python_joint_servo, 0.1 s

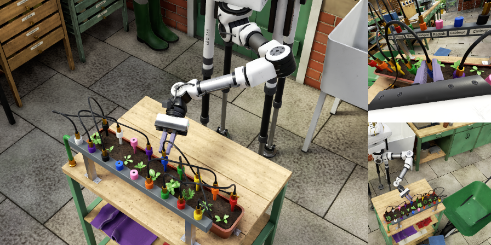R joints -52 105 106 124 161 72 -108, 842 -10 997, 93 15 -34, 17 -99 1, 14. Torso joints 639. Base. Camera 1743 504 2199, -63 -30 -72, -43 90 -1
arm.servo_j([-0.910, 1.839, 1.856, 2.163, 2.806, 1.259, -1.884])
arm.gripper.move(0.014)
torso.move(0.639)
base.move(0.000, 0.000, 0.000)

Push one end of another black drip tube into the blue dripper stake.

arm.servo_j([-0.901, 1.843, 1.874, 2.150, 2.814, 1.248, -1.898])
arm.gripper.move(0.000)
